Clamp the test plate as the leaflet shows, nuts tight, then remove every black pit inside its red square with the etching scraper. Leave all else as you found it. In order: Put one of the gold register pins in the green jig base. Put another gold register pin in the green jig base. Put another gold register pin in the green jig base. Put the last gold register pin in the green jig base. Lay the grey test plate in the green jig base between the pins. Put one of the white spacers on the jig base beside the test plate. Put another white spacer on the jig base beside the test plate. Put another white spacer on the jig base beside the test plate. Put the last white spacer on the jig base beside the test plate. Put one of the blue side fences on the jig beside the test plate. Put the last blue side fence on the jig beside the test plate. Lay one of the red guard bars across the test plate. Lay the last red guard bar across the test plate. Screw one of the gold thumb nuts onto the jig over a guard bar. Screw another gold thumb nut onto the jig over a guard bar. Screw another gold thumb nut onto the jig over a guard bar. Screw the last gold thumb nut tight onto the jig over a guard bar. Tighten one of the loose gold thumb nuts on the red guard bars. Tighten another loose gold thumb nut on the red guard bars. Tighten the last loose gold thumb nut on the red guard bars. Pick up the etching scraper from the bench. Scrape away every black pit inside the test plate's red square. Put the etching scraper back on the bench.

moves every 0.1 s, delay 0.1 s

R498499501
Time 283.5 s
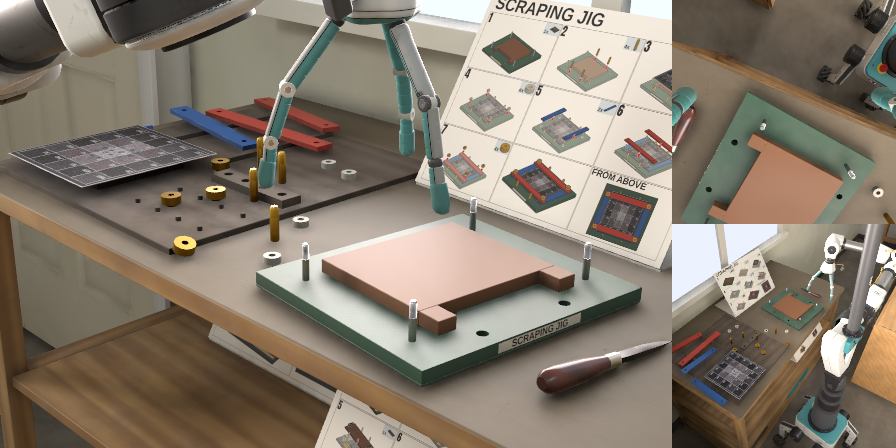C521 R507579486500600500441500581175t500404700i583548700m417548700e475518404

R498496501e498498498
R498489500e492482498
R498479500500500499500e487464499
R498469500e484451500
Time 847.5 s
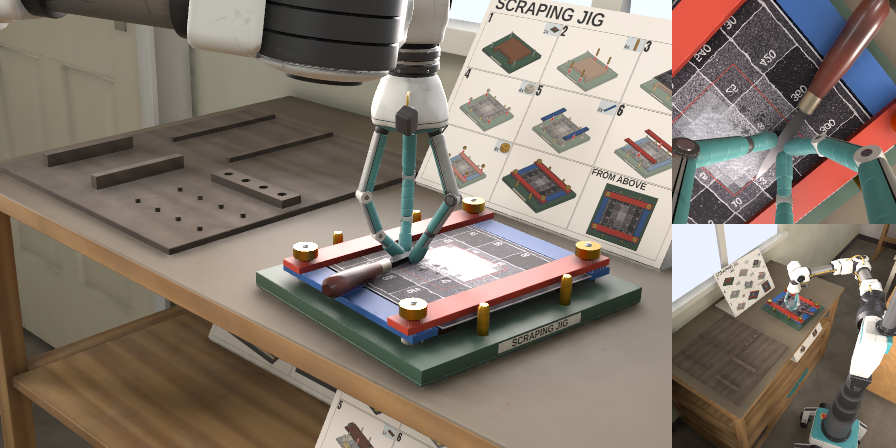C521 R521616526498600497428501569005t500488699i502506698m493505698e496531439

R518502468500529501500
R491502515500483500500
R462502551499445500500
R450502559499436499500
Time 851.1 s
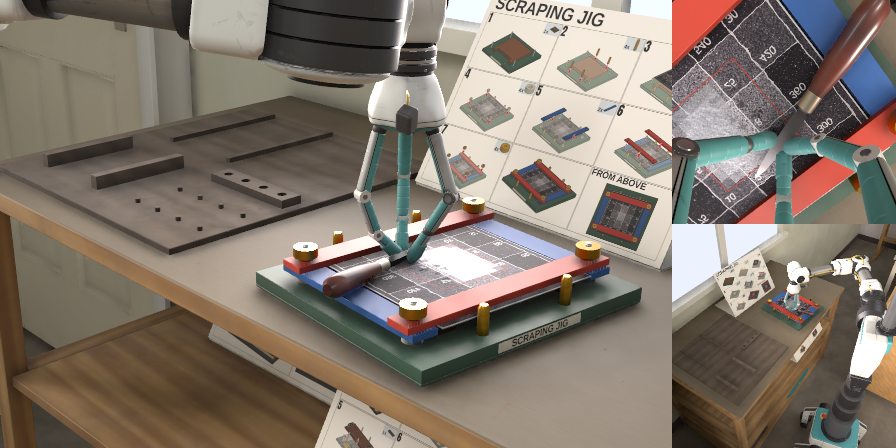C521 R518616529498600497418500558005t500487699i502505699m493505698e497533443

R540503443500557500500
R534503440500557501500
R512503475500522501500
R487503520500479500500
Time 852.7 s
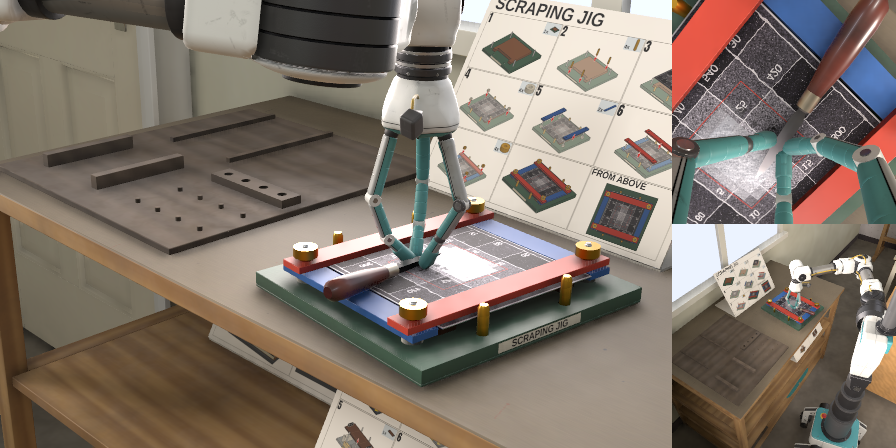C521 R518616529499600497418500557005t500486699i502504698m493504698e497533442

R537503449500555501500
R540503435500564501500
R517503468500529501500
R490502515500483500500
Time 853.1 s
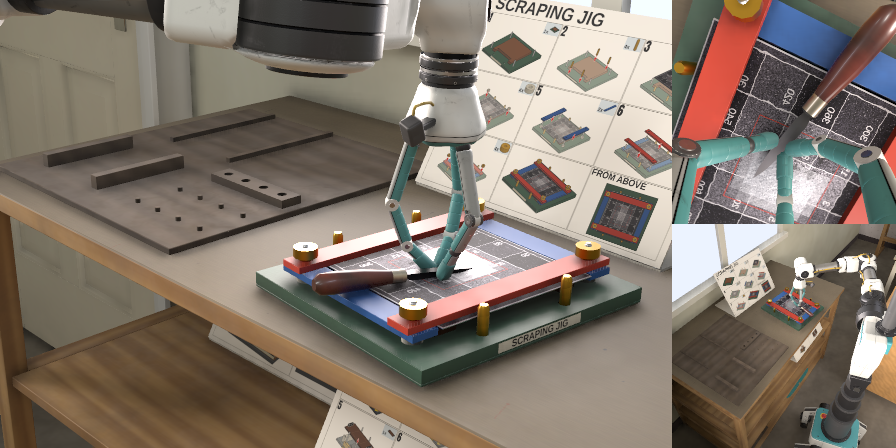C521 R528616514497600499459500591006t500488699i502506698m492505698e493529432

R462502552500445499500
R450502559499436499500
R475502526499471500500
R511502486500517501500
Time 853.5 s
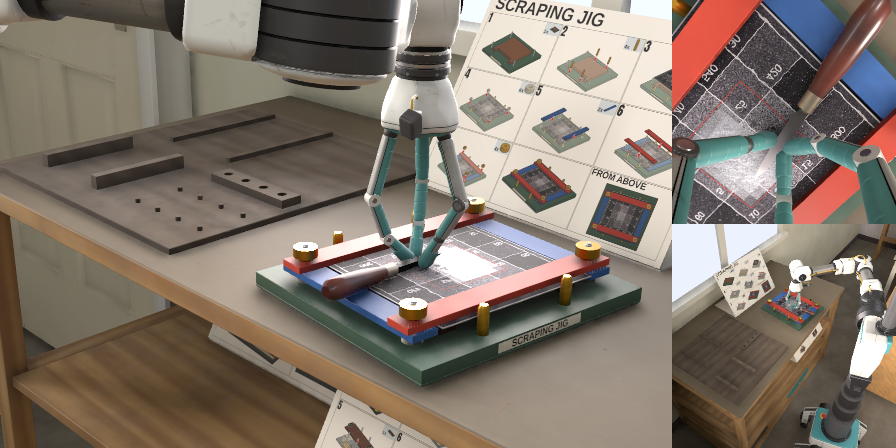C521 R518616528499600497418501557005t500486699i502504698m493504698e497534442

R537503449501555501500
R540503436501564500500
R518503468500529500500
R491502515499483500500e506504514
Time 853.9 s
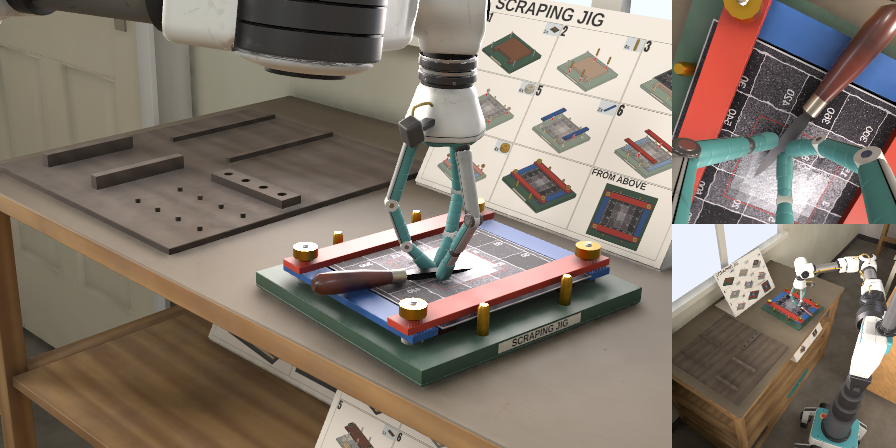C521 R528616514498600499459500591006t500488699i501506698m492505698e493529431

R462503552499445500500
R449502560499436500500
R474502527500471500500
R510502486500517500500
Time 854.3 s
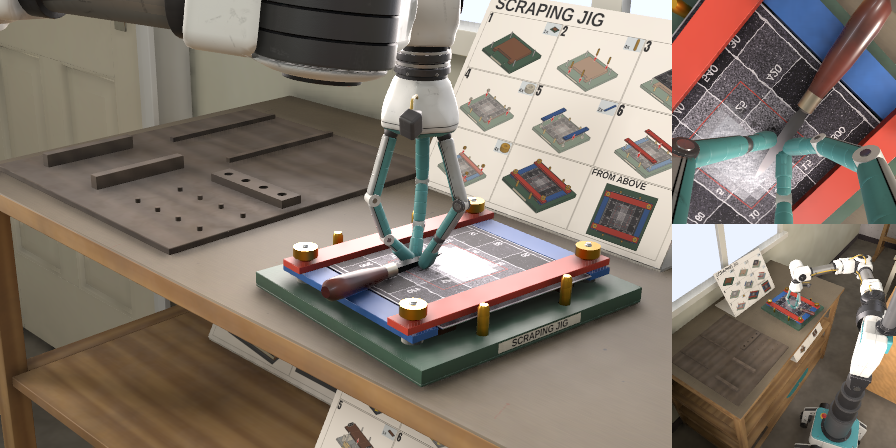C521 R518616529499600497418501557005t500486699i502504698m493504698e497533442

R537503449501555501500
R540503435500564501500
R518503468500529501500
R491502515500483500500
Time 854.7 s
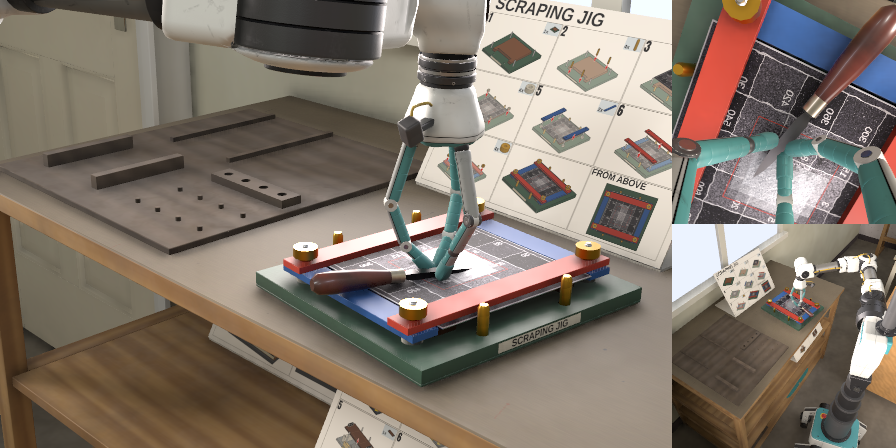C521 R528616514497600499459499591006t500488699i501506698m492505699e493528432

R462502552499445500500
R449502560499435500500
R472502531499467500500
R506502494500509500500
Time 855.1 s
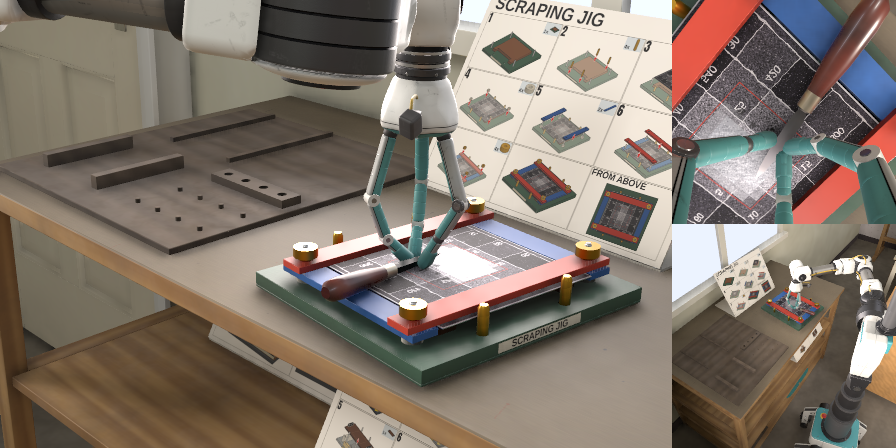C521 R517616529498600497417500556005t500486699i502504698m493504698e497534442

R533503460501544500500
R540503444501557500500
R530503452500545500500
R516502470500527500500
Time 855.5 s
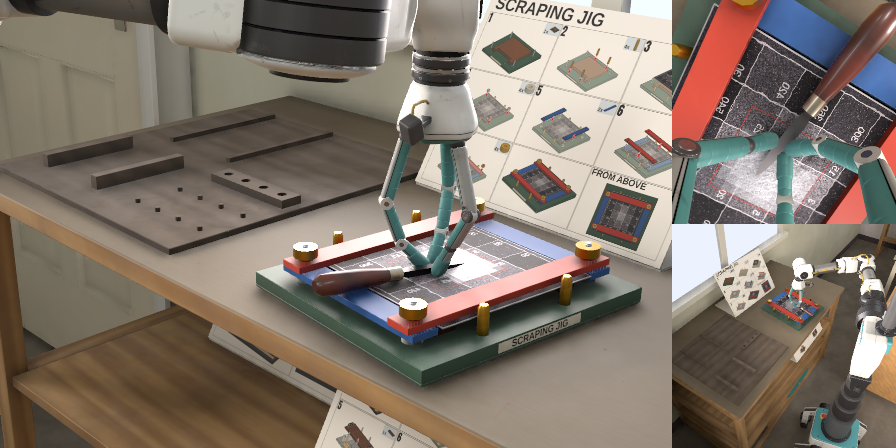C521 R527616516498600499453500588006t500488699i502506698m492505699e494529433

hold
hold
hold
hold
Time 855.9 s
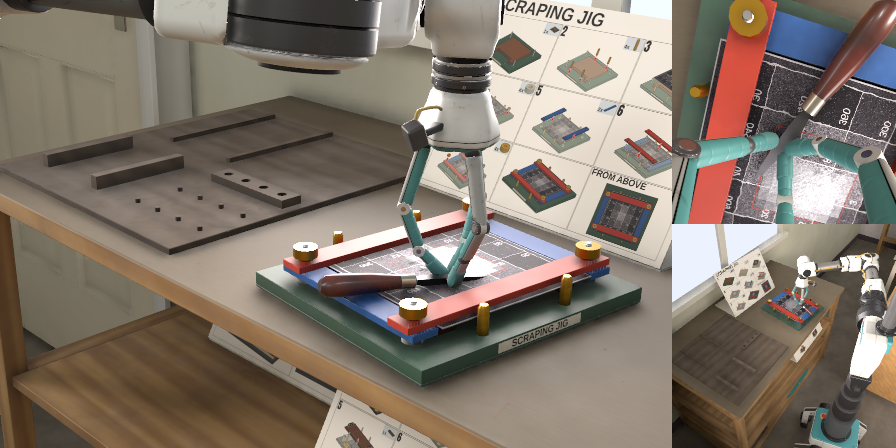C521 R529616514498600500462500592006t500488699i502506699m492505699e493528431

R486503520499480500500
R473503540499460500500e512513529
R456503555499443501500
R452502551499443500500
R479503519500479500500
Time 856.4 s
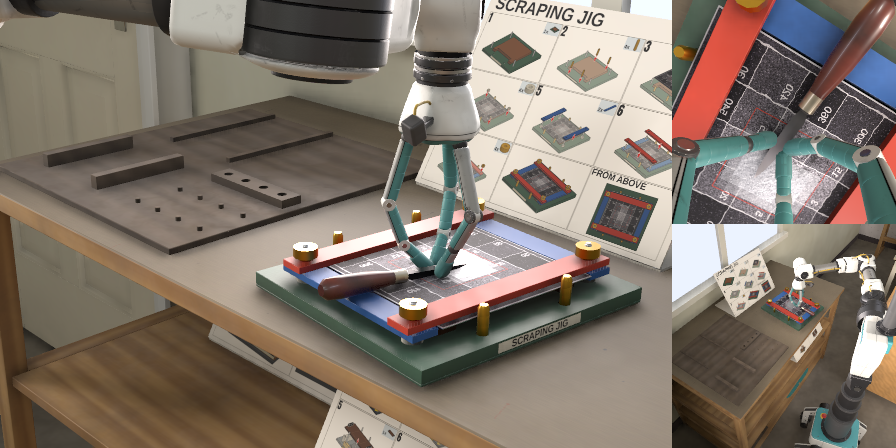C521 R522616524498600498428500570005t500486699i502504698m493504698e496532440

R514503482500521500500
R538503447501557501500
R540503435501565501500
R518503468500530501500
